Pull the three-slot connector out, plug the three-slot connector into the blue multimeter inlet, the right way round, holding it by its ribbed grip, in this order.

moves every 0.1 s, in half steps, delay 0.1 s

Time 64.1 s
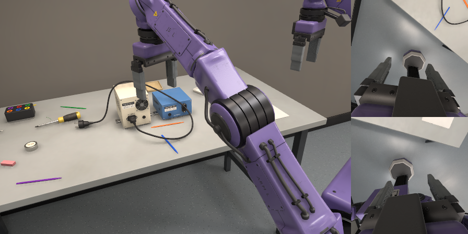C528 R590566461500600500571500570094e663553458 L481567424500600500571500570094e523553364

hold
B503500500
B512500500
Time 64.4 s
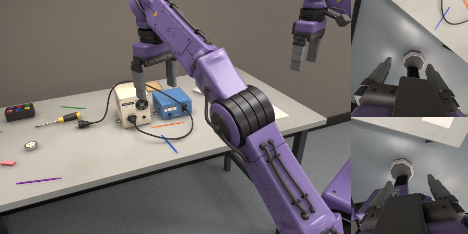C528 R590566461500600500571500570094e663553458 L481567424500600500571500570094e523553364

B525500500
B538500500
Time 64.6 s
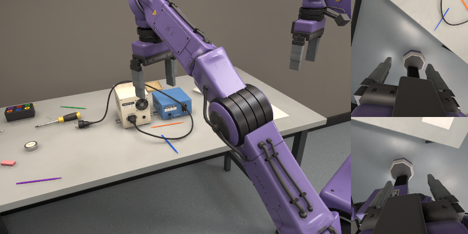C528 R588565463499600501571500570094e659553461 L479566426499600501571500570094e520553367

B549500500
B557500501
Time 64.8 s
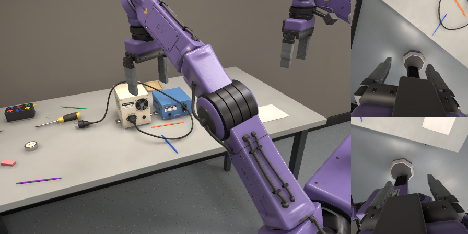C528 R580566471500600500571500570094e653553468 L472567434500600500571500570094e513553374

B563500501
B567500501
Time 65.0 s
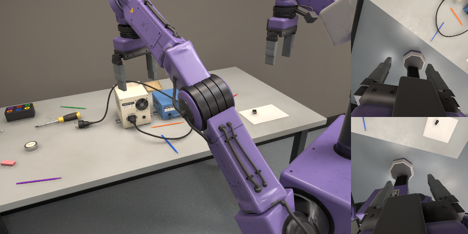C528 R571566480500600500571500570094e643553478 L462567443500600500571500570094e504553383

B568500500
B566500500
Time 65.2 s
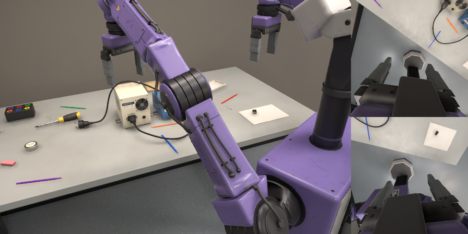C528 R561566490500600500571500570094e633553488 L452567453500600500571500570094e494553393

B561500500
B554500500
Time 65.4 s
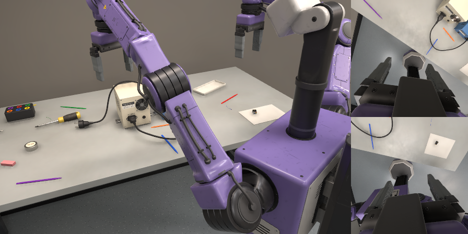C528 R551566500500600500571500570094e624553497 L443567463500600500571500570094e485553403

B544500500
B533500500
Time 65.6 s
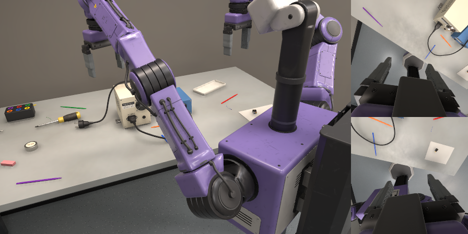C528 R544566507500600500571500570094e617553504 L436567470500600500571500570094e478553410

B521500501
hold
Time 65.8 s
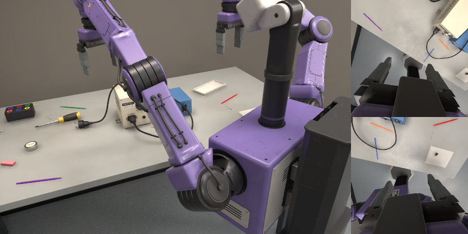C528 R540566511500600500571500570094e614553507 L432567473500600500571500570094e475553413

hold
hold
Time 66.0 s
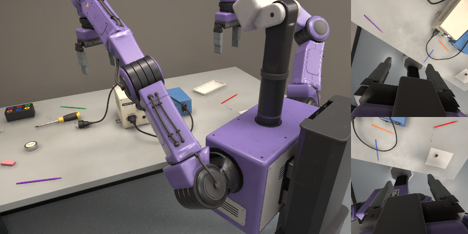C528 R540566511500600500571500570094e613553508 L432567473500600500571500570094e474553413

hold
hold
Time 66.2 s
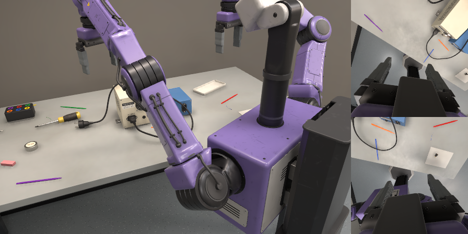C528 R541565510500600500571500570094e614553508 L433567473500600500571500570094e475553413

hold
hold
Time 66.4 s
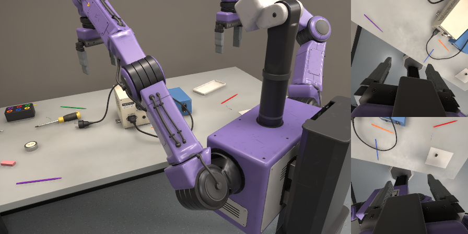C528 R541566511500600500571500570094e614553508 L432567473500600500571500570094e475553413

hold
R476516496503504503488
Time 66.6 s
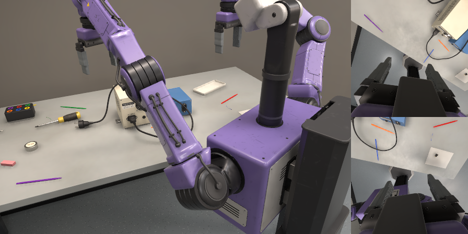C528 R541566510500600500571500570094e614553508 L432567473500600500571500570094e475553413

R445534495504508506476
R416552491506510508500
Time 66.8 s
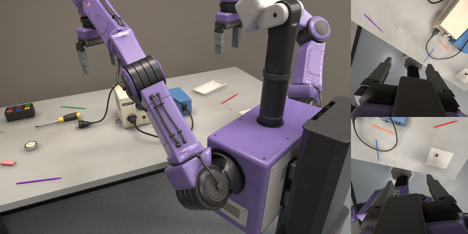C528 R537568510498600501573500569070e611554510 L433567473500600500571500570094e475553413

R401560488507512511488
R395566487508514513500e434524535
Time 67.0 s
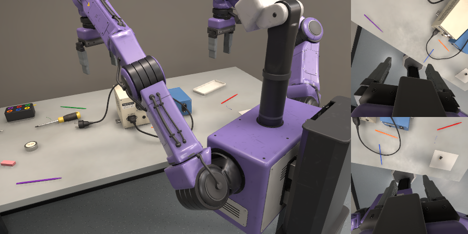C528 R529573509496600504575500566058e606555513 L432567473500600500571500570094e475553413

R392568488510514514500e431524532
R394568488510514514500e429522525
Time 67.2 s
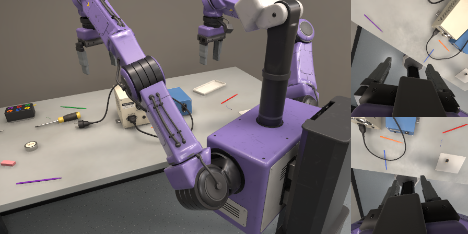C528 R519579508493600507578501563058e600557516 L432567473500600500571500570094e475553413

R392568490508514513500e427518516
R392568490508514515500e427518510
